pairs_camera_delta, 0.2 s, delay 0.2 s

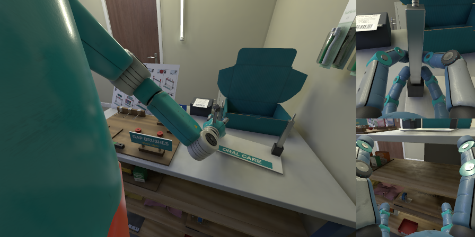R 223 366 190, -7 -55 83, 68 58 44, 126, tips 0 -73 123, 72 0 123, 0 72 123, -72 0 123. L 173 15 557, 48 -30 83, 67 -48 -56, 19, tips 0 16 122, 16 0 122, 0 -17 122, -16 0 123. Base. Head 57 30. Camera 1227, 0 -86 -50

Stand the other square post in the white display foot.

R: position x=+0 y=+0 z=+0 index index_x=+0 index_y=+0 index_z=+0 middle middle_x=+0 middle_y=+0 middle_z=+0 | L: position x=+0 y=+1 z=+0 rotation rx=-0.1 ry=-0.1 rz=+0.1 grip=+6 thumb thumb_x=+0 thumb_y=+4 thumb_z=+1 index index_x=+3 index_y=+0 index_z=+0 middle middle_x=+0 middle_y=-4 middle_z=+0 ring ring_x=-4 ring_y=+0 ring_z=+0 | base forward=+0 left=+0 turn_left=+0.0 | head pan=-0.1 tilt=+0.0
